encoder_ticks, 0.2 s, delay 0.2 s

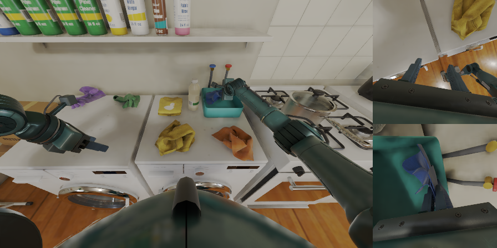R joints 65 17 -52 45 30 -42 -60, 785 -218 963, 81 1 -59, 59 -2 81, 5. L joints -3 73 13 138 80 -85 14, 355 295 1022, 35 -22 -91, -51 -86 1, 60. Torso joints 427. Base. Head 0 45. Camera 111 0 1358, 71 0 -71, 0 -100 0
2786,2243,1453,2565,2386,1572,1364,5,2013,2880,2194,3616,2959,1085,2206,60,427,0,0,2048,2048,2559

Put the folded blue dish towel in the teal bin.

2781,2241,1452,2559,2394,1567,1358,2,2013,2880,2194,3616,2959,1085,2206,60,427,0,0,2048,2048,2559
